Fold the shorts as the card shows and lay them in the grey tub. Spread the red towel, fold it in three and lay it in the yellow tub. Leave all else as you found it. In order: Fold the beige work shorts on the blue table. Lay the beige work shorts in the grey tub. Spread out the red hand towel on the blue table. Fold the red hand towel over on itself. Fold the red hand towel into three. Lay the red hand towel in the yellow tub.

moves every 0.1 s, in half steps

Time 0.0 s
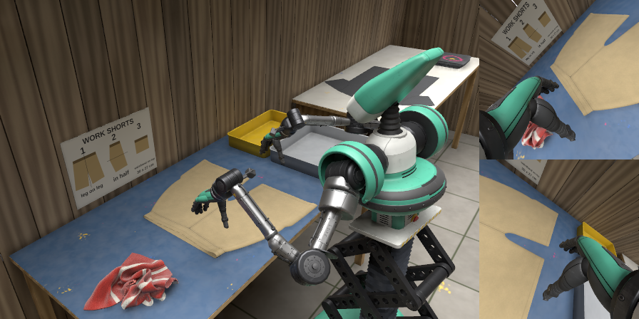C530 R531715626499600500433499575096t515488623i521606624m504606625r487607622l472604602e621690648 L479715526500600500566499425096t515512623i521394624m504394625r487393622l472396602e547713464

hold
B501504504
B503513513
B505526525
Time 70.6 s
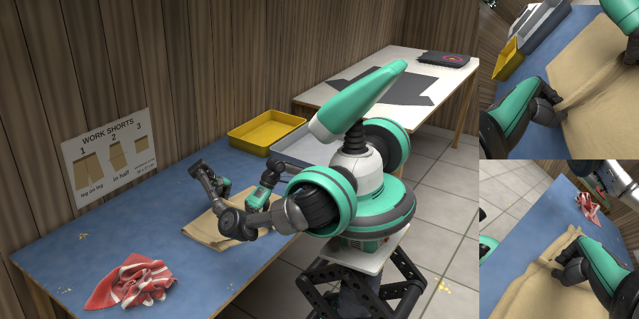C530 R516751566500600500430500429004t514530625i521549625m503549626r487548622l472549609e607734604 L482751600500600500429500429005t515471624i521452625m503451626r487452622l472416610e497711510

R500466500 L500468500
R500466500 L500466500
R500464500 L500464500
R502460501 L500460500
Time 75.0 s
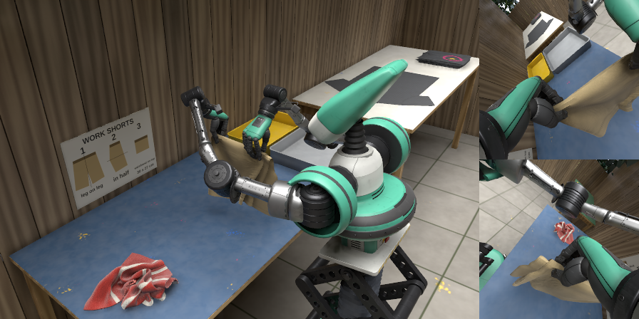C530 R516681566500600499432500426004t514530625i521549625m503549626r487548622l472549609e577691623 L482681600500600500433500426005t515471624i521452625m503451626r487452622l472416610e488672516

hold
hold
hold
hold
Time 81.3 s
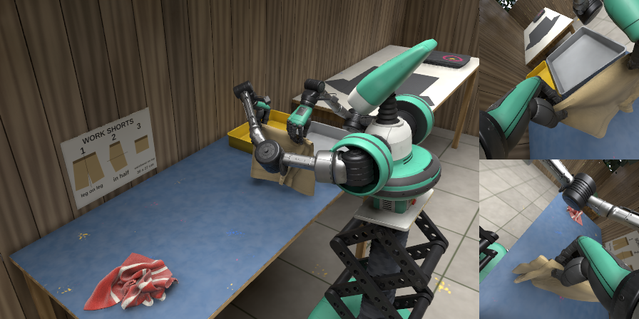C530 R561696624500600501436500424004t514530625i521549625m503549626r487548622l472549609e627701675 L526696656500600500436500424005t515471624i521451625m503451626r487452622l472416610e527681564

B500438501
B500440501
B500443500
B500447500
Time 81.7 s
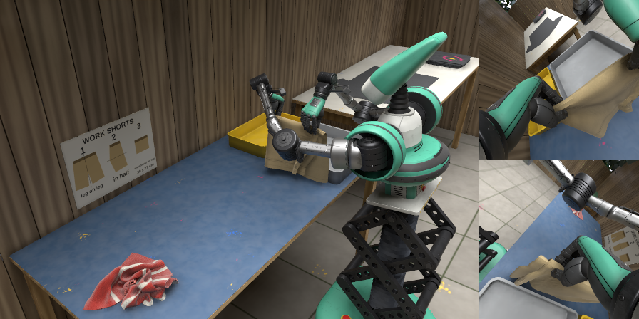C530 R577696644500600500436500423004t514530625i521549625m503549626r487548622l472549609e643701696 L542696676500600500436500423005t515471624i521451625m503451626r487452622l472416610e543681585

B500452501
B500457501
B500463501
B500470500
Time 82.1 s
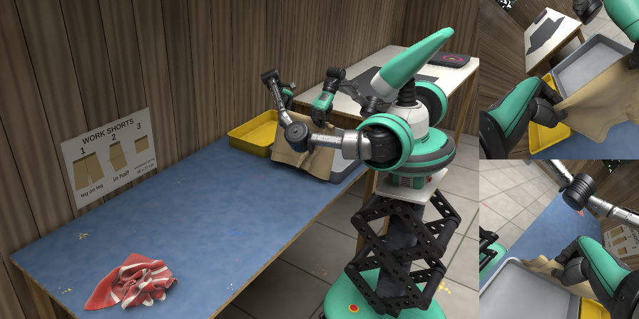C530 R587696657500600500436500423004t514530625i521549625m503549626r487548622l472549609e655701711 L552696689500600500436500423005t515471624i521451625m503451626r487452622l472416610e555681600

B500477500
L497498495500500500500 B500485500
B500492500
hold
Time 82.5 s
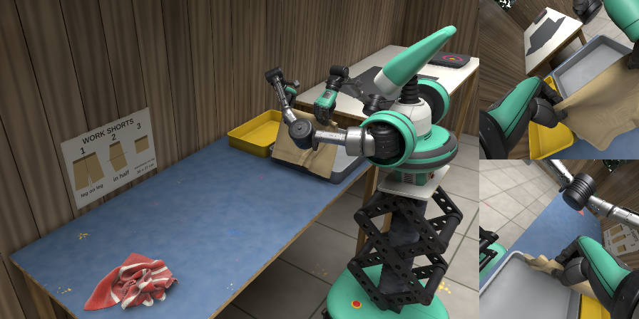C530 R592696663500600500436500423004t514530625i521549625m503549626r487548622l472549609e659701716 L556695695500600500436500423005t515471624i521451625m503451626r487452622l472416610e559681605

hold
hold
hold
R502498501
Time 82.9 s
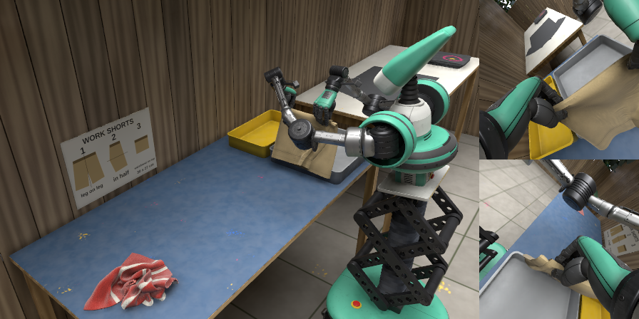C530 R591696662500600501436500423004t514530625i521549625m503549626r487548622l472549609e659701716 L556695694500600500436500423005t515471624i521451625m503451626r487452622l472416610e559681605

hold
hold
hold
hold
hold
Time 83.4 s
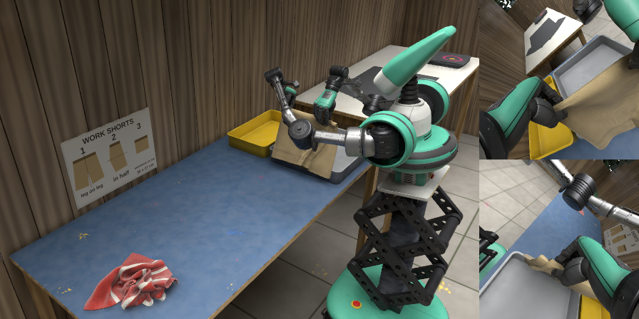C530 R591696662500600501436500423004t514530625i521549625m503549626r487548622l472549609e659701716 L556695694500600500436500423005t515471624i521451625m503451626r487452622l472416610e559681605

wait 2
R501498498 L499498498
R498498493 L496498493 B500499498
R495498488500498500500 L493498486500498500500 B501497496
R492498483 L489498480 B501494494
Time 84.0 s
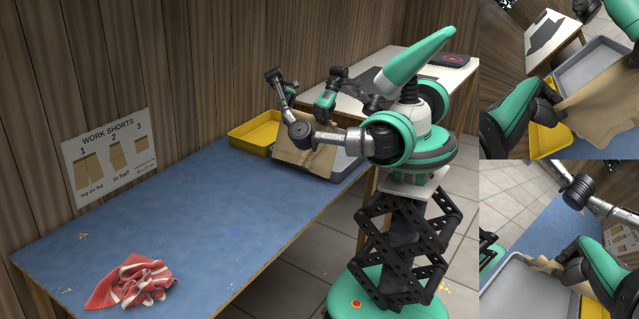C530 R591696662500600501436501423004t514530625i521549625m503549626r487548622l472549609e659701716 L556695694500600500436500423005t515471624i521451625m503451626r487452622l472416610e559681605

R487500480500496500500 L484500475500496500500 B501492492
R486500476500496500500 L481500468500496500500 B502491490
R484498467500494500500 L477498461500494500500 B502490489
R479498461500494500500 L472498457500494500500 B502488487
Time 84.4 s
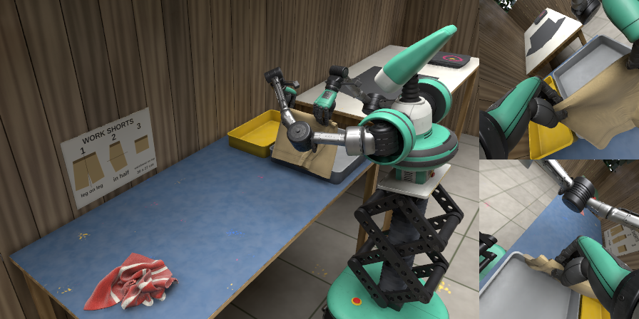C530 R591696662500600501436501423004t514530625i521549625m503549626r487548622l472549609e658700717 L556696694500600500436500423005t515471624i521451625m503451626r487452622l472416610e558684605

R478498459500494500500 L471498453500494500500 B503486486
R478498459499494502500 L470498449500494500500 B503486484
R476498457499494502500 L468498448498494499500 B503485483
R473498452500494500500 L465498443498494499500 B503484483
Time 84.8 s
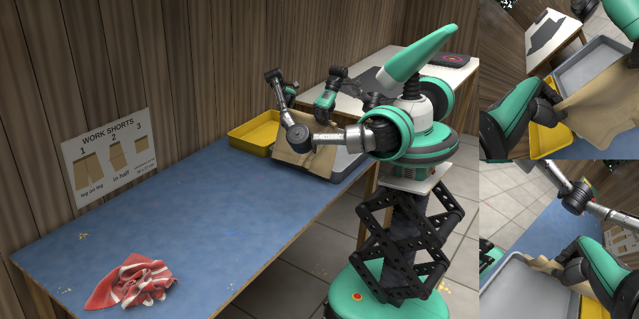C530 R591696662500600501436500423004t514530625i521549625m503549626r487548622l472549609e659699719 L555696694500600500436500423005t515471624i521451625m503451626r487452622l472416610e557686607

R474498450500492500500 L466498441500492500500 B503484483
R473498454499492502500 L465500443500492500500 B503485483
R475498454499494502500 L467498444500494500500e487500449 B503485483
R475498454500494500500 L467498446498494499500 B503485484
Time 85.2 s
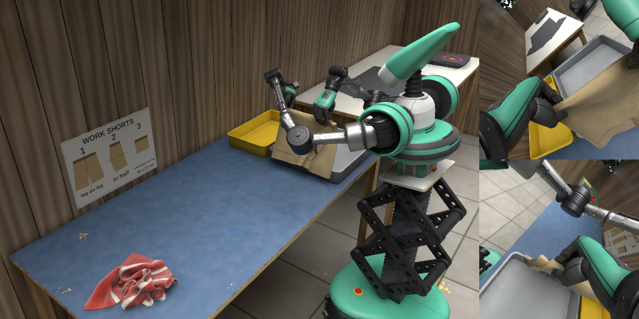C530 R591696662500600501436500423004t514530625i521549625m503549626r487548622l472549609e660697720 L555695693500600501436501423005t515471624i521451625m503451626r487452622l472416610e557688607

R476498457500494500500 L468498448498494499500 B502485484
R480498459500494500500 L471498453500494500500 B502487485
R481498464500494500500 L476498457500494500500 B502488487
R482498466 L477498461500494500500 B502489489
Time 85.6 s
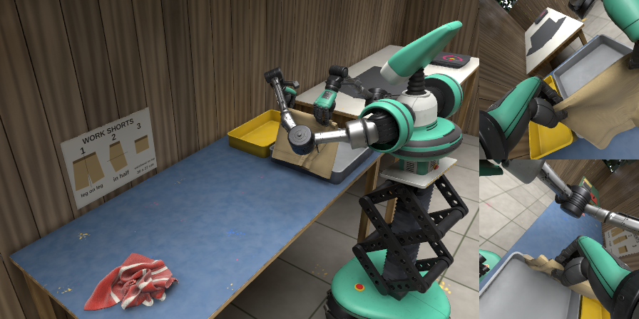C530 R591695662501600501437501423004t514530625i521549625m503549626r487548622l472549609e661694720 L556695693500600500436500423005t515471624i521451625m503451626r487452622l472416610e559689608

R485500471499496502500 L480498468 B502491490
R489498479 L484498475500498500500 B502493492
R491498485500498500500 L489500480500498500500 B501495494
R494498490 L493500488498498499500 B501496496
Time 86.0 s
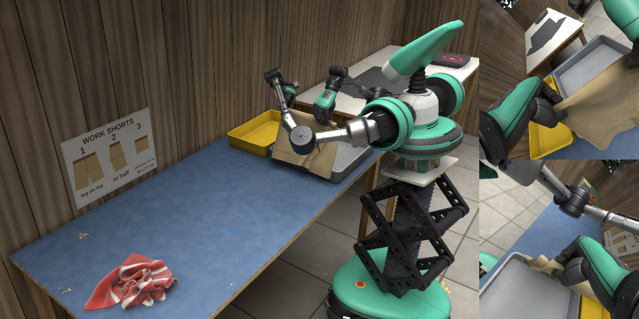C530 R591696662500600500437500423004t514530625i521549625m503549626r487548622l472549609e662693721 L555696693500600501436501423005t515471624i521451625m503451626r487452622l472416610e560689609

R498498493 L498498493
hold
hold
hold
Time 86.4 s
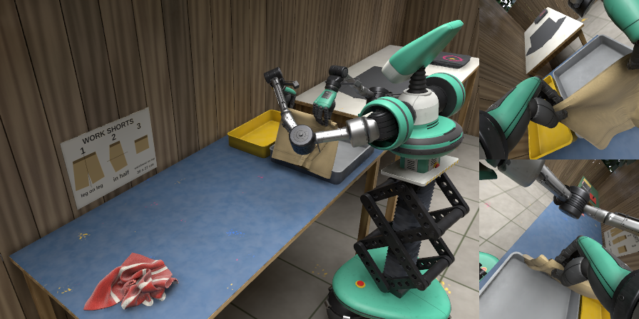C530 R591696662500600500436501423004t514530625i521549625m503549626r487548622l472549609e662693721 L555696693500600500436500423005t515471624i521451625m503451626r487452622l472416610e560689609

hold
hold
hold
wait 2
R505500503 L505500505
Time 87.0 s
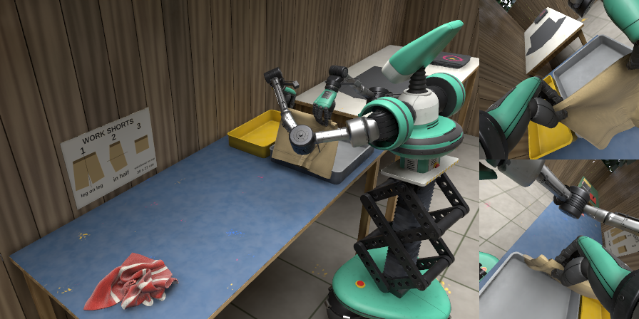C530 R591696662500600500436500423004t514530625i521549625m503549626r487548622l472549609e662693721 L555696693500600500436500423005t515471624i521451625m503451626r487452622l472416610e560689609

R510504509499500502500 L510504511499500502500
R513506514498500501500 L514506516497500503500
R514506516498500501500 L516506519
R516508519497502503500 L518506519498500501500
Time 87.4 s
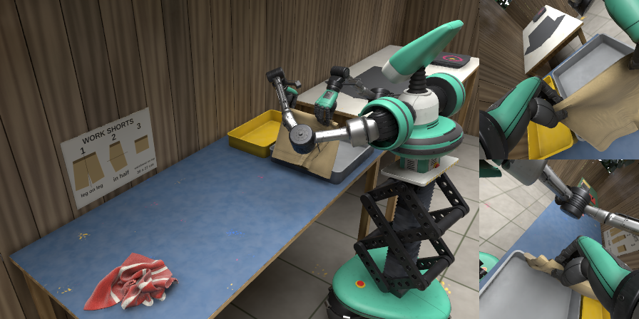C530 R593697664499600499436499423004t514530625i521549625m503549626r487548622l472549609e665696723 L558697696499600498436498423005t515471624i521451625m503451626r487452622l472416610e560689612

R518510519497502503500 L517510521497500503500
R521512522495500503500 L521512524497502503500
R521514524495500503500e535510524 L522514525497502503500
R521516524495500503500e541500532 L522514526497500505500
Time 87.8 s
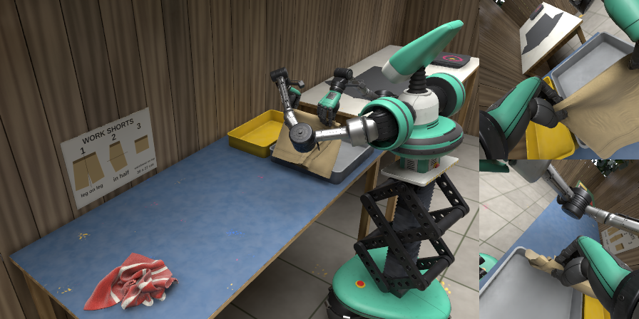C530 R597700669496600496436495424004t514530625i521549625m502549626r487548622l472549609e672699727 L562700701497600496435495424005t515471624i521451625m503451626r487452622l472416610e561690616

R522516525495500503500e540506527 L522516526495500505500
R524518525495500503500 L522518526495500503500
R522520526495502503500 L522520526497500503500
R520520526495500503500 L522518526497500505500
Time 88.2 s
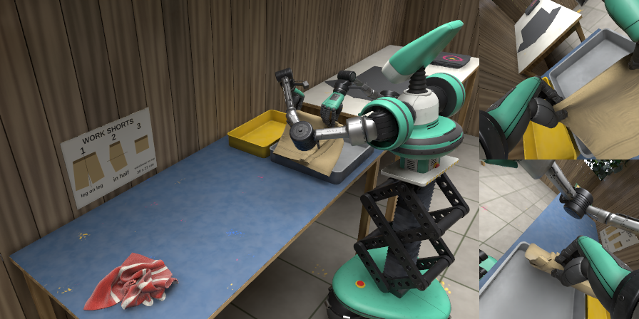C530 R601704674494600492435490424004t514530625i521549625m502549626r487548622l472549609e681703731 L566704707494600493436491424005t515471624i521451625m503451626r487452622l472416610e562690621

R522520525497500503500 L522520525495500505500
R522522525497500505500 L521522524495500505500
R521524522495500505500m503486493 L521524524497500505500
R517522521495500503500 L519522524497500505500
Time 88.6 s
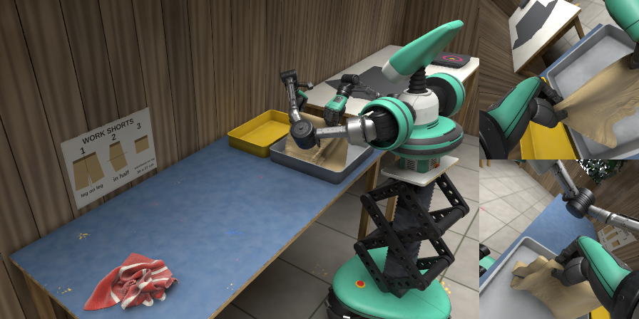C530 R606709680490599489436485424004t514531625i521550625m503550626r487548622l472549609e690708733 L571709712490599489436485425005t515471624i521451625m503451626r487452622l472416610e564691626

R517522521495500503500 L517522521495500503500
R516522519495500503500 L516522519495500503500
R514520516497500503500 L514520516497500503500
R513518514497500503500 L513518514497500505500
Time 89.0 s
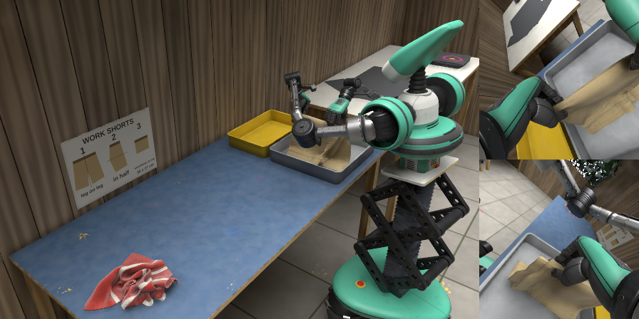C530 R609714684488598486437481425004t514531625i521550625m503550627r487548622l472549609e698711733 L574714716488598486436481425005t515471624i521451625m503451626r487452622l472416610e566692630

R513518512497500503500 L511516513
R510514511498500501500 L510514511498500501500
R508512508498500501500 L506512508498500501500
L503506505
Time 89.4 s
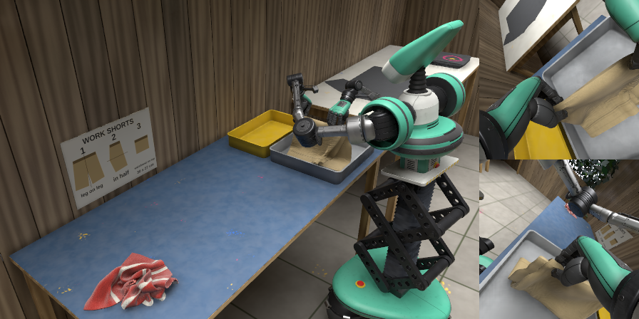C530 R611717686486598484437479425004t514531625i521550625m503550627r487548622l472549609e703714733 L576717719486598483437478426005t515471624i521451625m503451626r487452622l472416610e567693633

R502502501
hold
L501498498
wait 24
R505502503498500501500 L505504505498500501500
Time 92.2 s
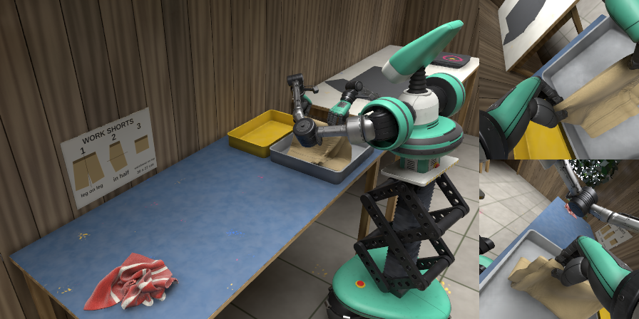C530 R611718686486598484437478425004t514531625i521550625m503550627r487548622l472549609e703714733 L576718719486598484437478426005t515471624i521451625m503451626r487452622l472416610e567693633

R508506508497500503500 L508508508497500503500
R511510513495500503500 L511510513497500505500
R513512514495500503500 L512512516495500505500
R514514516495502505500 L514514516495500505500
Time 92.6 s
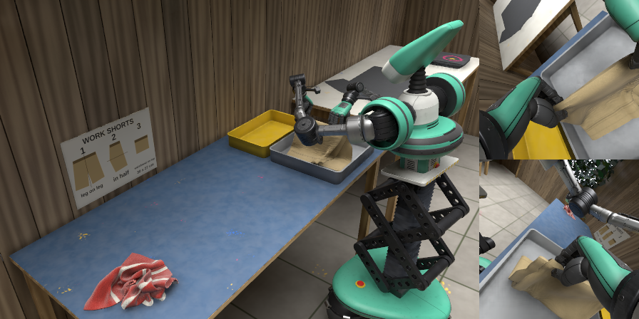C530 R613720689484597481438475426004t514531625i521550625m503550627r487548622l472549609e708716733 L578720721484597481437475426005t515471624i521452625m503451626r487452622l472416610e569693636

R516514517494502507500 L514514516494500507500
R518516519492500506500 L516516519494500509500
R518518519492500506500 L519518522492500506500
R517520521492500506500 L519522522492500506500
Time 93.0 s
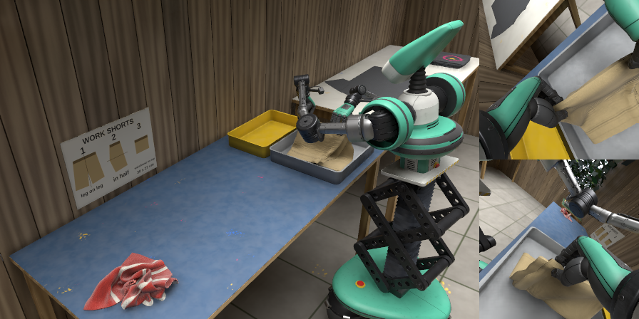C530 R616723693479595476438468428004t514531625i521550626m503550627r487548622l472549609e716718731 L581724725479595476439468428005t515471624i521452625m503451626r487452622l472416610e572692642

R519522522492500506500 L519522522492500508500
R519522522492500508500 L517522523492498508500
R519524522490500508500 L519522524492498508500
R517524521490500508500 L517524521492500508500
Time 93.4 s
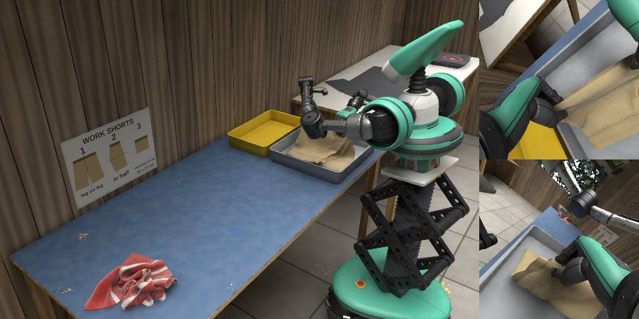C530 R620728697474592469441460430004t514531625i521550626m503550627r487548622l472549609e724720729 L585729730474592469441460430005t515471624i521452625m503451626r487452622l472416610e577691649

R517524521492500508500 L517524521492500508500
R518524519492500506500 L516522519492500508500
R516524519492500506500 L516522519494500509500
R514522516492500506500 L516522519494500509500
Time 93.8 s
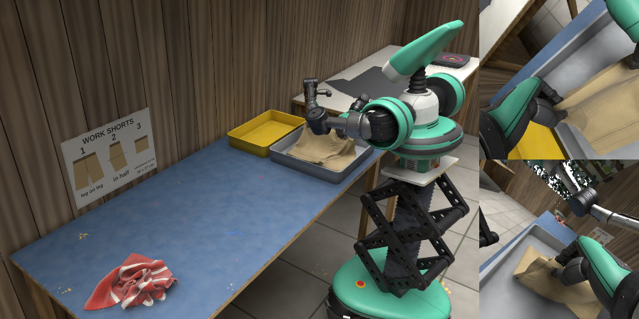C530 R623734702469588464443452433004t514531625i521550626m503550627r487548622l472549609e730722726 L588734734469588463444452433004t515471624i521452625m503452626r487452622l472416610e583690655

R514520516492500506500 L514520516492500508500
R513520514492500506500 L513518514492502506500
R511518513492500506500 L509516513495502505500
R508516510495500505500 L508514510495500505500e522486518
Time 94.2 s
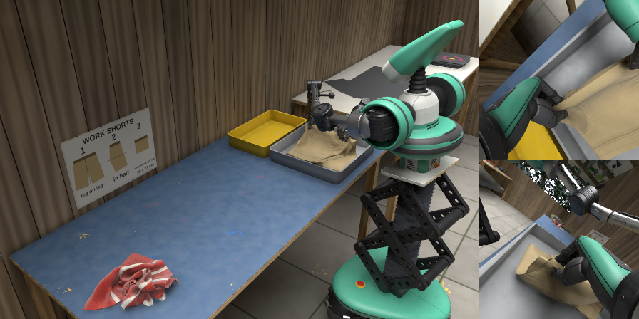C530 R626738705465584458445446436004t514531625i521550626m503550627r487548622l472549609e733724723 L591738737465584459446446436004t515471624i521452625m503452626r487452622l472416610e590689661

R507512506495500503500 L506512508497500505500e517484515
R503506503498500501500
L502500501500500500500
hold
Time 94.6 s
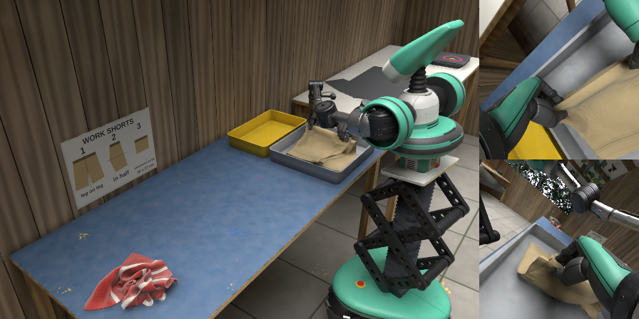C530 R627740706463582457446443437004t514531625i521550626m503550627r487548622l472549609e734724722 L591740738463583457447444437004t515471624i521452625m503452626r487452622l472416610e592687663

hold
hold
hold
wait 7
R499490496502500499500 L499492498501500498500
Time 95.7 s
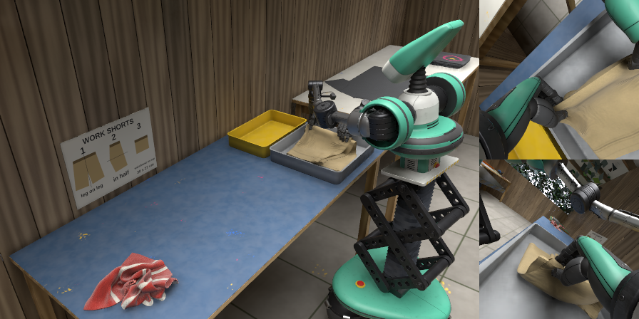C530 R627740706464583457446444437004t514531625i521550626m503550627r487548622l472549609e734724722 L591740738463583457447444437004t515471624i521452625m503452626r487452622l472416610e592687663

R498482493505500497500 L495482495503500497500
R496476493505500495500 L493474494505500495500
R494474490506500493500 L494472492508500494500
R492470490508500494500 L492470490508500494500
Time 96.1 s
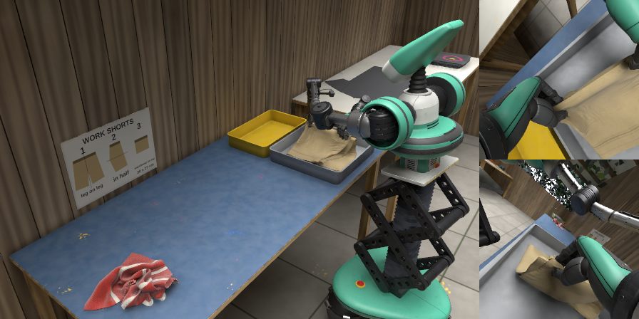C530 R625734704467586461444449435004t514531625i521550626m503550627r487548622l472549609e733722724 L590734737467586461445449434004t515471624i521452625m503452626r487452622l472416610e588687660

R491466487508500492500 L491468487508500492500
R490464485508500492500 L489464487508500492500
R488462484510500492500 L488462484508500492500
R488460482510500492500 L486460482509500490500
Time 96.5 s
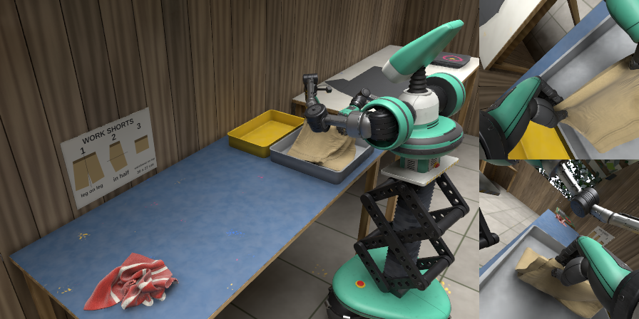C530 R623727702472591468441458431004t514531625i521550626m503550627r487548622l472549609e728720728 L588727734472590468442457431004t515471624i521451625m503452626r487452622l472416610e582687654

R487458480510500492500 L484458481509500490500
R485458479511500490500 L484458481511500490500
R485458479511500490500 L483458479511500490500
R483456477511500490500 L483456479511500490500
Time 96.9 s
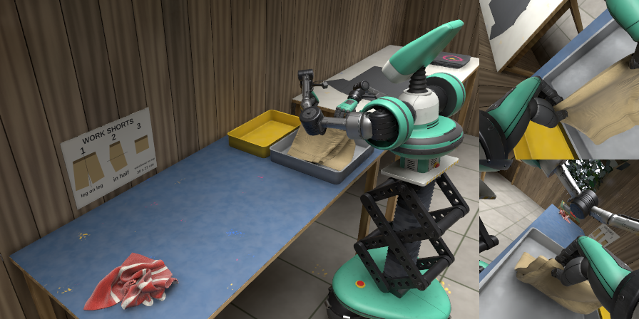C530 R620718698479595475439467428004t514531625i521550626m503550627r487548622l472549609e720716732 L585718730478594475439467428004t515471624i521451625m503452626r487452622l472416610e576687648

R483454477511500490500 L483454479511500490500
R481454476511500490500 L481452476511500490500
R481454476511500490500 L480454474509500490500
R480454474511500490500 L480454474509500490500e477492469
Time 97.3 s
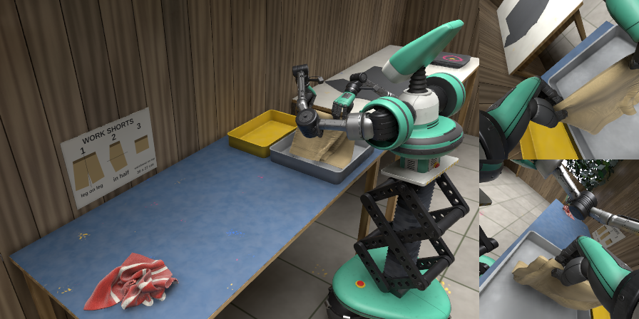C530 R616709693486598483437478426004t514531625i521550626m503550627r487548622l472549609e708710736 L581709725485597483437477426004t515470624i521451625m503451626r487452622l472416610e571686642

R479456472510500492500e443462514 L478456474511500490500e478492467
R477460469510500492500 L477460471511500490500
R476464467510500492500 L474464466509500490500
R472474464508500492500 L470474463508500492500
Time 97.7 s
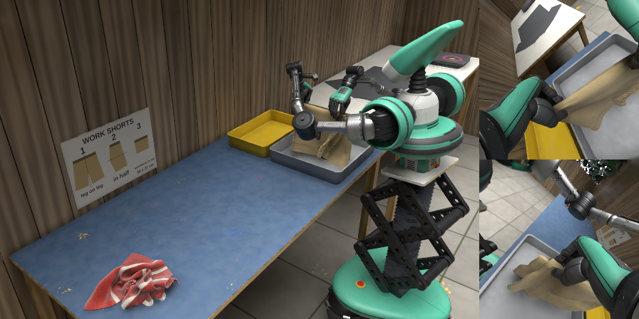C530 R611701686492599491436488424004t514531625i521550626m503549627r487548622l472549609e695702738 L576700719492599491436488424004t515470624i521451625m503451626r487452622l472416610e566686634

R468482463508500492500 L469482461508500494500
R469488461508500494500 L469490461506500493500
R469490461505500495500 L469490461505500495500
R471492461505500497500 L471492461505500495500
